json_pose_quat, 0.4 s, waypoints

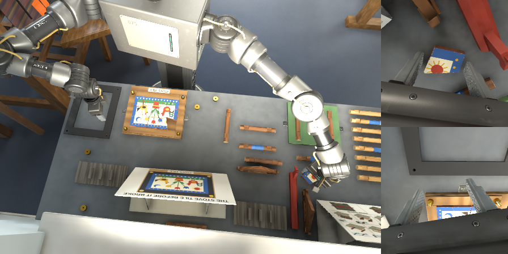R 371 -185 123, 0 0 -100, -92 -39 0, 71. L 373 792 25, 0 -1 -100, -57 -82 0, 69. Base. Camera 714 320 1179, -34 -9 -94, -29 96 1
{"right": {"position": [0.371, -0.185, 0.123], "rotation": [0.001, 0.835, -0.551, 0.001], "gripper": 0.071}, "left": {"position": [0.373, 0.792, 0.025], "rotation": [0.003, 0.953, -0.301, 0.001], "gripper": 0.069}, "base": [0.000, 0.000, 0.000]}

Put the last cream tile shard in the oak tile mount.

{"left": {"position": [0.372, 0.792, 0.022], "rotation": [0.002, 0.953, -0.302, 0.002], "gripper": 0.047}}
